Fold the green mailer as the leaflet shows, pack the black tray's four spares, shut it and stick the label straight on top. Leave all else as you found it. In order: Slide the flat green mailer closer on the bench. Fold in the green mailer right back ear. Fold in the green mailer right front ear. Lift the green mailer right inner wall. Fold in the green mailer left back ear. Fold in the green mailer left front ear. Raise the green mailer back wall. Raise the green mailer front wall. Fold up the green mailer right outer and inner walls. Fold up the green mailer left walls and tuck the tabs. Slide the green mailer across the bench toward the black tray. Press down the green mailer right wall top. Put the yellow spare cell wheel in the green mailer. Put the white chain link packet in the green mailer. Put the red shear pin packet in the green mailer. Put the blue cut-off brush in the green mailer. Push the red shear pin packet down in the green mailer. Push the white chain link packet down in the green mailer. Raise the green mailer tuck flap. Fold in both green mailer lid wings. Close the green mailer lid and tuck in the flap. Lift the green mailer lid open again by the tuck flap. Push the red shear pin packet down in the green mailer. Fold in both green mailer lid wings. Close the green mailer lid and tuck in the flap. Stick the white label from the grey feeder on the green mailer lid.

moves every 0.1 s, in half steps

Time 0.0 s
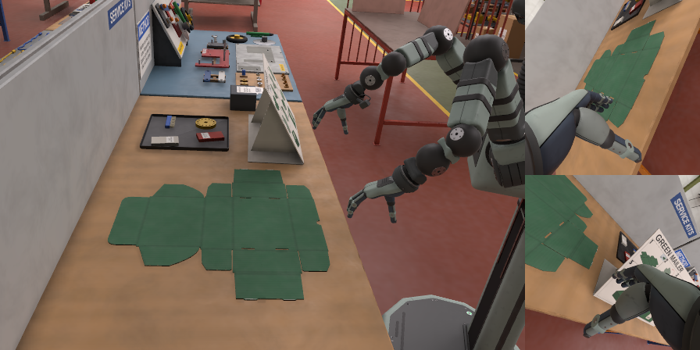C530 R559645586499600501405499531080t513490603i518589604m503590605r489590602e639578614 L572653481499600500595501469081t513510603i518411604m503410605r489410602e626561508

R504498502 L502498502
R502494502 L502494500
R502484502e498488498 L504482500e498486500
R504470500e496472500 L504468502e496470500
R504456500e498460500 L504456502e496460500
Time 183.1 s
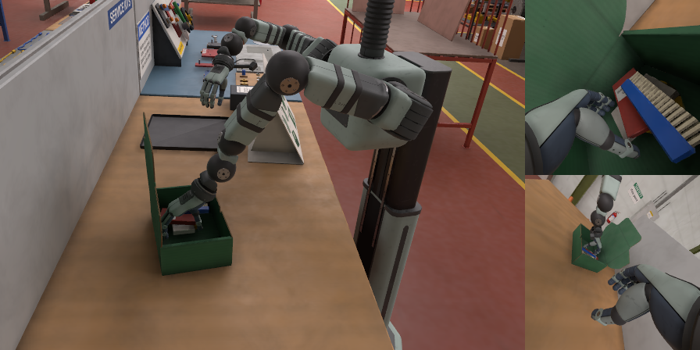C530 R468631589492598481461479410048t513509605i518570606m503570605r490570602e528596669 L457679493500600500597500526074t512507604i518420605m503419605r490419603e515571483

L511496483t500497500
L511494477t500497500
L513488477
L513468483
L513446487e523458483
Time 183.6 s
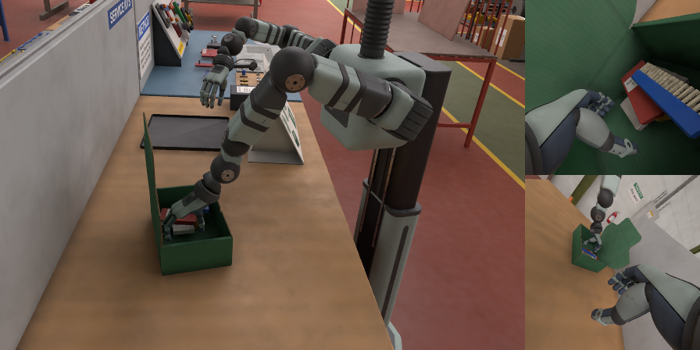C530 R468631589492598481461479410048t513509605i518570606m503570605r490570602e528596669 L459677488500600500597500526071t513503604i518420605m503419605r490419603e517567480

L517430491
L520424493
L532420494
L542420495
L542430495
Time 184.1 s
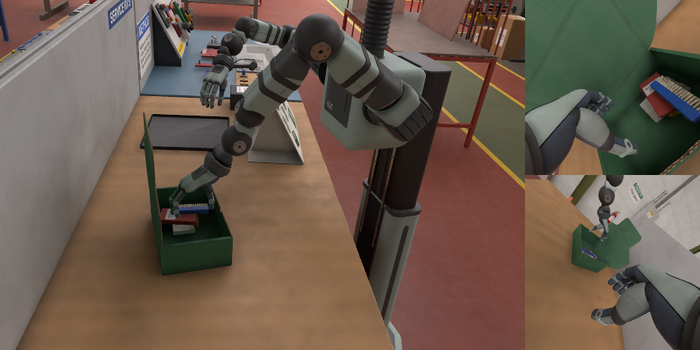C530 R468631589492598481461479410048t513509605i518570606m503570605r490570602e528596669 L466655486500600500597500526070t513503604i518420605m503419605r490419603e529550477

L532446496
L518470497
hold
hold
hold
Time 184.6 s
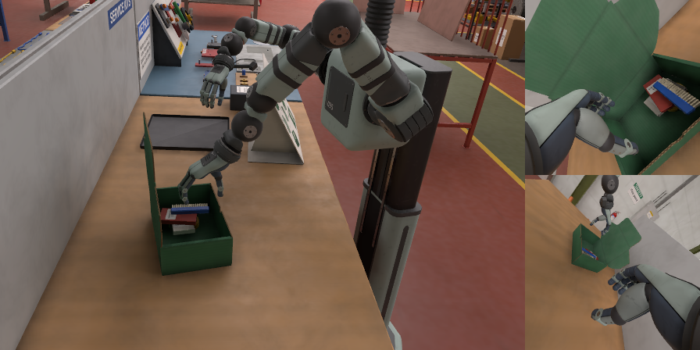C530 R468631589492598481461479410048t513509605i518570606m503570605r490570602e528596669 L471648485500600500597500526070t513503604i518420605m503419605r490419603e535544476

R491496485492506492500t500501500i500499500m500498500r500498500 L499476490506502504500t500497500i500502500m500502500r500501500
R480494473485514483500t500504500i500496500m500495500r500495500 L495450482512502509500t500494500i500505500m500505500r500504500
R474496466481516479500r500495500 L492430471515500513500t500491500i500508500m500509500r500507500
R472496466479516479500t500504500i500495500m500495500r500495500 L488418465517500515500t500489500i500510500m500510500r500510500
R472496466479518477500t500504500i500495500m500495500r500495500 L484412463519500517500t500489500i500511500m500511500r500511500
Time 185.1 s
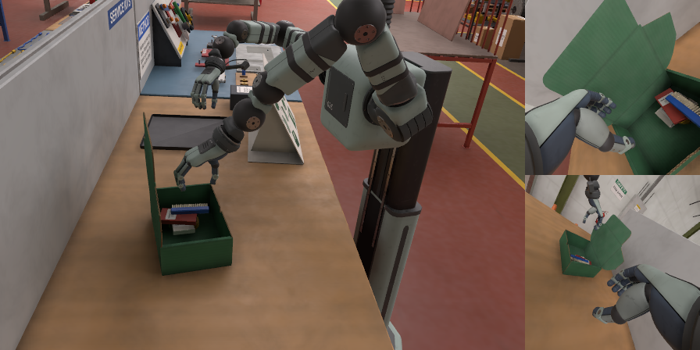C530 R464631583502595470450475417041t513512605i518567606m503565605r490566602e523592667 L468636481493599509597505525057t513496604i518426605m503426605r490424603e546539467

R472496466479518477500t499504500i500495500 L484410465519500517500t500489500i500511500m500511500r500511500
R472496468479518479500t499500500i500498500m500499500 L486410465519500517500t500495500i500503500m500501500r500507500
R472498468479518479500t500508498i500494499m500497499 L484410465519500517500t501483497i499509498m500504499r500505500
R472498466479518477500t500502500i500499500m500499500 L484412465519500517500t500501500i500502500m500503500r500502500
R472496466477518477500 L478418471517500515500t500500501r500502500
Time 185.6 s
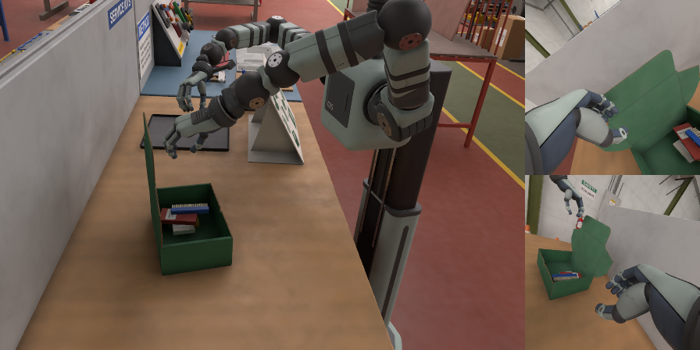C530 R454630573516584448429473435028t513519604i518559605m503560605r490562602e515588662 L462608471476593528595517527027t513478603i517441605m503437605r490437603e562538455

R472498466479516479500m500501500 L456444491513500511500t500492498i500506499m500503499
R472498468479516479500 L433470512510500509500t500501500i500499500m500501500
R470500470479518477500 L434496524i500498500
R470500470479518477500 L448506527502500502500
R474498468479518479500 L475506517
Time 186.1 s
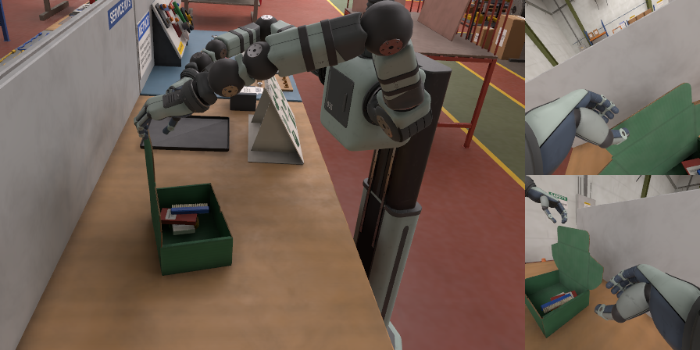C530 R446630563523568430415479452031t512517605i518561606m503561605r490562602e507587657 L446601474470589535594520528030t513481604i518439605m503439605r490439603e552541457

R476496467479518479500
R478494465479518479500
R476496465479518479500
R472500466479518477500 L502500498
R470502466479518477500 L500500500
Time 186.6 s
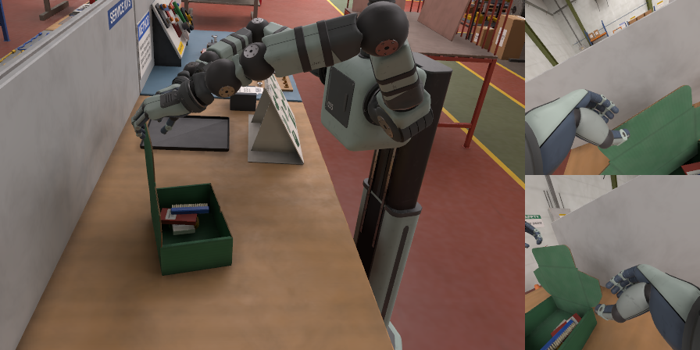C530 R439629554522549416405489469031t512517605i518561606m503561605r490562602e500589651 L446601475470589535594521528031t513482604i518439605m503439605r490439603e552541458

R462504458481516479500
R455506449485512483500
R455508449492508492500e459516445
R462510458498504498500e467518452
R479504477
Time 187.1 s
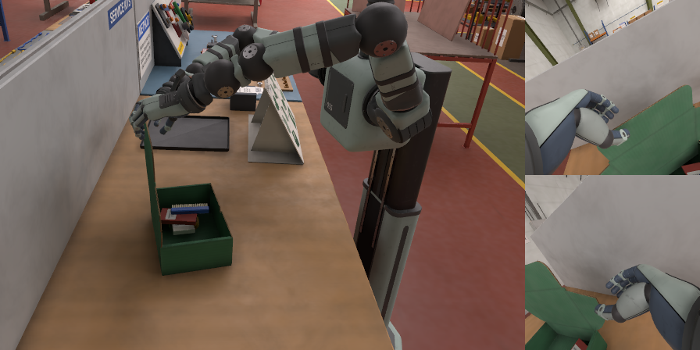C530 R426631541518534408402500481031t512517605i518561606m503561605r490562602e490593638 L446602475470589535594520528031t513482604i518439605m503439605r490439603e552541458

hold
R504498502
hold
L502500500t500499500i500501500m500501500r500503500
L496512502t500495500i500504500m500505500r500506500
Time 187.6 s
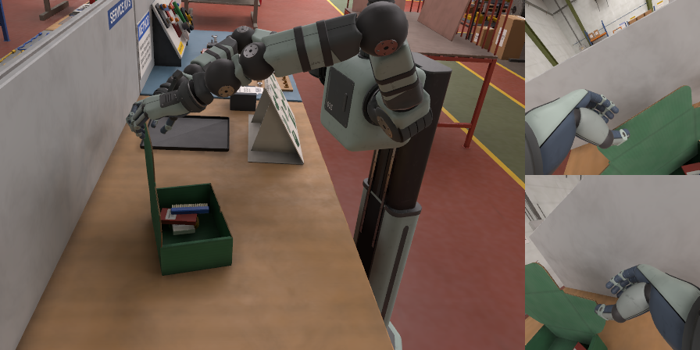C530 R425631540517534408402500481031t512517605i518561606m503561605r490562602e490593637 L446601475470589535594521528031t513482604i518439605m503439605r490439603e552541458

L494524508t500492500i500508500r500506500
L491528512t500496500i500505500m500505500r500506500
L491530513t500497500i500504500m500505500r500505500
L491530513t500497500i500504500m500505500
L493526512500502500500
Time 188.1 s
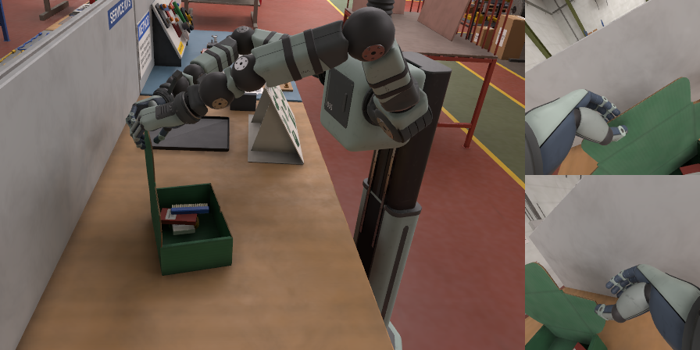C530 R425631540517534408402500481031t512517605i518561606m503561605r490562602e490593637 L443609477470589535594520528017t513476604i518446605m503446605r490447603e546544459

L498514506i500501500m500501500
Lt501488497i500507498m501504499
Lt500499500i500501500m501500500
Lt500494498i500504499m500502499
Lt499504501i500497501m500498500
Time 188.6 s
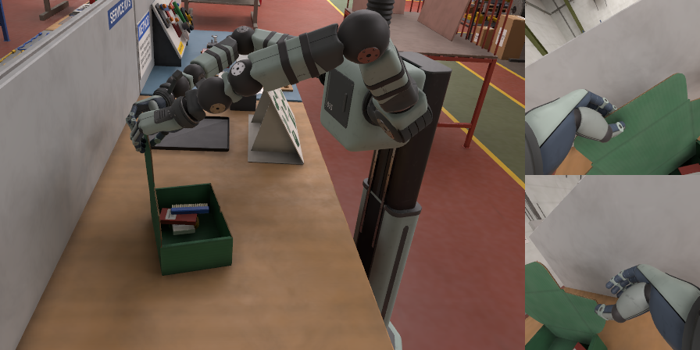C530 R425631540517534408402500481031t512517605i518561606m503561605r490562602e490593637 L442611479470589535594520528006t513469603i518451605m504450605r490448603e545545459

hold
Lt500502502i500501501m500502501r500504500
Lt500498501i500504501m500504501r500506500
Lt500496500i500505500m500504500r500506499
Lt500494500i500507500m500505500r500506499
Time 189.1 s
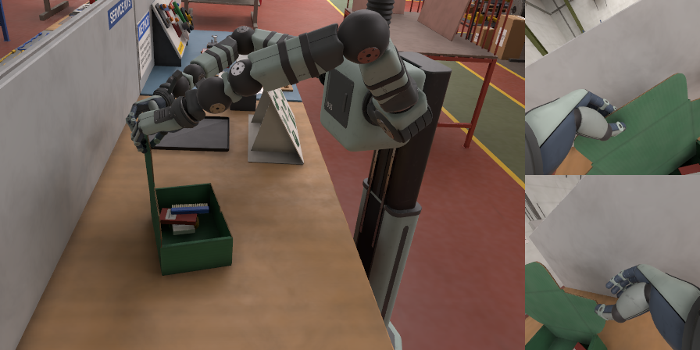C530 R425631540517534408402500481031t512517605i518561606m503561605r490562602e490593637 L442611479470589535594520528004t513469605i518453606m504452605r490454602e545545459

Lt500495500m500505500
Lt500501500i500501499m500505500
L502500500t502485494i499510496m500503498r500502499
Lt504471485i498517492m500505496r501503499
Lt506462476i498522488m500508494r501505498
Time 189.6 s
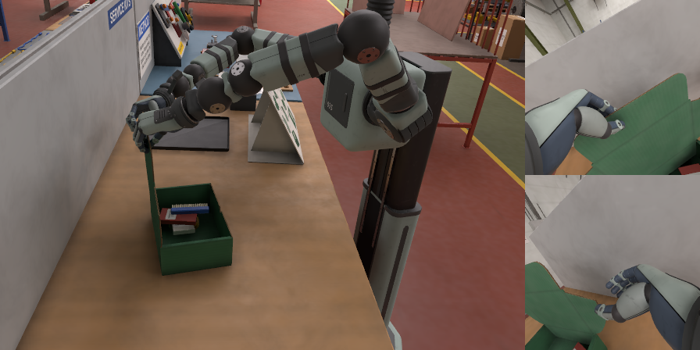C530 R425631540517534408402500481031t512517605i518561606m503561605r490562602e490593637 L442612479470589535594520528000t513467604i518456606m503456605r490457602e545545459

Lt505464477
L506498500498500508500i497524487m501510494r501506497
L514500503493500520500i498524487
L520502505492500528500e513508477
L522504505490500531500
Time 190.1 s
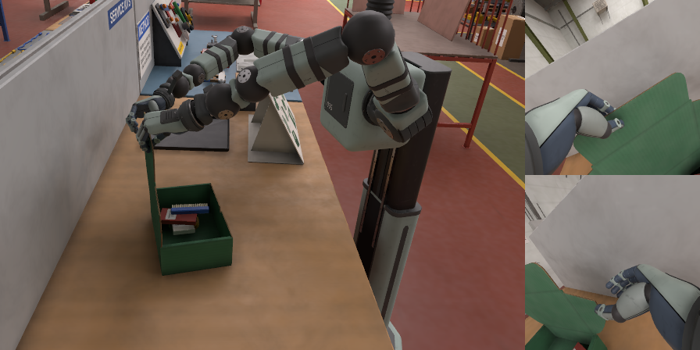C530 R425631540517534408402500481031t512517605i518561606m503561605r490562602e490593637 L444612479460586532591533526000t513465604i518456606m501457604r490457602e547545456

L520506505490500533500
L520508505490500533500
L518510505490500533500
L518512505490500533500
L518514507490500533500
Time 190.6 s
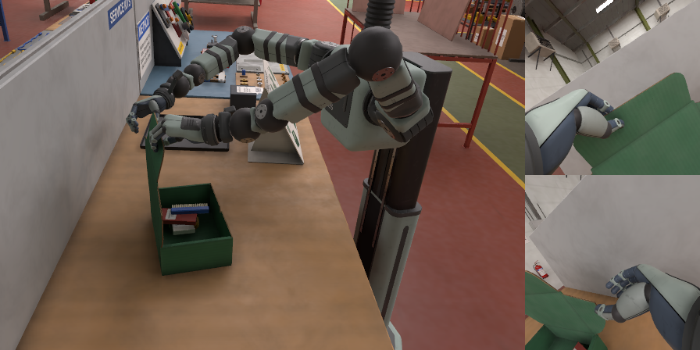C530 R425631540517534408402500481031t512517605i518561606m503561605r490562602e490593637 L448612480434571525576562522000t513465604i518455606m501457604r490458601e549551449

L516516507490500533500
L514518507488500535500
L514522507488500535500
L516528507490500533500t504466478i498525486m503509495r500504498
L518534507490500531500e455616485
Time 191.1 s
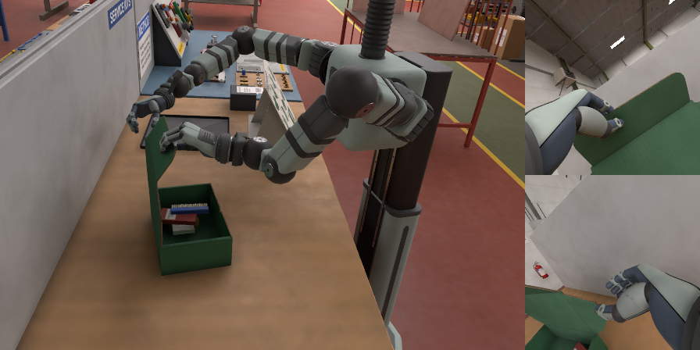C530 R425631540517535408402500481031t512517605i518561606m503561605r490562602e490593637 L452615482415549520552584515000t513465603i518455606m502456604r490457602e539568445

L518544507490500527500e475630476
L516556505493498522500e498638472
L512550501495498514500t503467479m499510495r502507497e509608479
L504530498498500506500e507554490
L502516498
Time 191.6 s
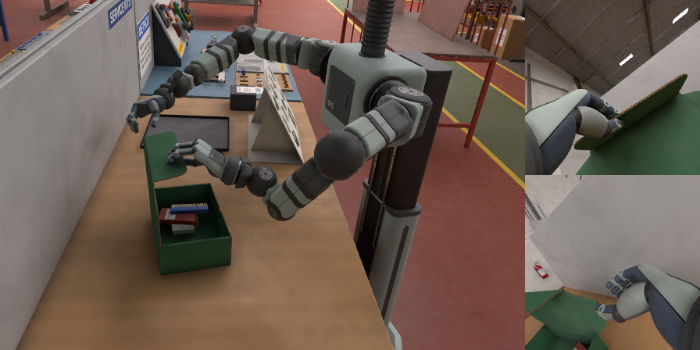C530 R425631540517534408402500481031t512517605i518561606m503561605r490562602e489593637 L455623483408534517536593511000t513466604i518457605m506455605r490454603e538595439

hold
Li498523487r500509496
hold
L504518504500502500500t502480492i499512495m499505498r501504498e500524500
L509530513498502504500t501500500i500499500m500500501r501500500e510558497
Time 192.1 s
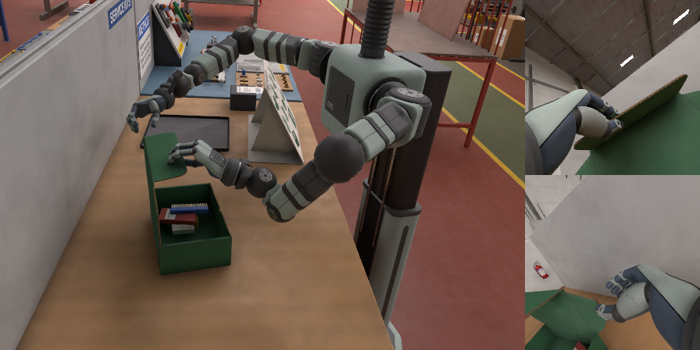C530 R425631540517534408402500481031t512517605i518561606m503561605r490562602e489593637 L455623483407533516535593511000t512466604i518457605m506455605r489454603e538597439

L509540517498502504500t501500500m500499500r501500500e512570499
L501546510t500500499r501500500e510560503
L496548508498502498500t501499499i499500499m500501498e508548504
L492546508t501498499m500503498r501504498e506542506
L504534508t502500499i500497499m500501498r500504497e516532497
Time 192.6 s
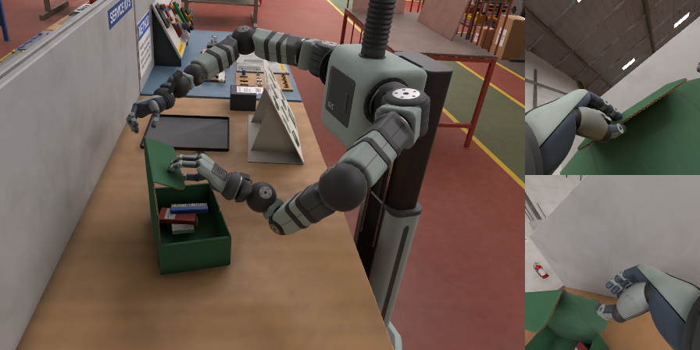C530 R425631540517535408402500481031t512517605i518561606m503561605r490562602e489593637 L456631484406529515531595510010t511473605i517453606m507447607r490444605e542611438

L528508508t502502499i500491499m499498497r500503497e535524484
L550488501t503506499i500488500m497495497r500499498e554512471
L565478484t502510499i500488501m497490498r499497497e568502464
L567478458t500511500i500489501m498486499r499495497e578488461
L559488425t499510500i500490500m498488500r499493497
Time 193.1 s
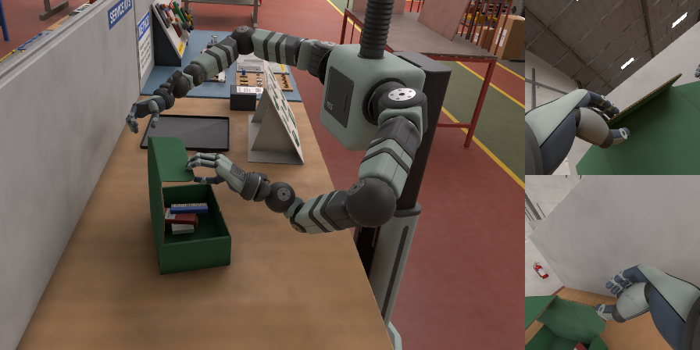C530 R425631540517534408402500481031t512517605i518561606m503561605r490562602e490593637 L468629480406531516533594509033t513483604i517439606m504436604r490437601e557613430

L548496409506502496500m499494501r500492498
L536498406513506491500m499500501
L523496419519508485500r500498502
L510496440525508479500r500501502
L499496458527510478500r500502502
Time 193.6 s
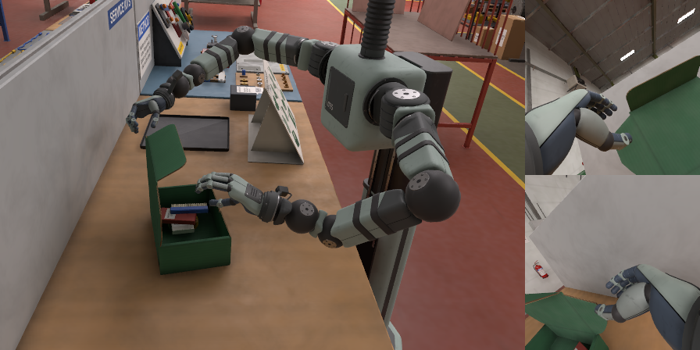C530 R425631540517535408402500481031t512517605i518561606m503561605r490562602e490593637 L476629458410537523541589518044t512489604i517432605m503432605r489430601e580602424

L494496468527510478500
L492496471527510478500
L490496471529510478500
L490496473530510476500
L491498475528510476500
